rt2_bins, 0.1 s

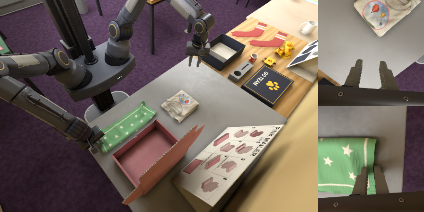R 446 -263 14, 0 15 -99, 0 -99 -15, 12. L 508 343 212, 0 0 -100, -77 -64 0, 31. Base. Camera 867 -264 832, -39 39 -83, 68 73 2

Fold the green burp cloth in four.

0 128 129 128 130 128 128 234 128 128 128 128 128 128 182 128 128 128
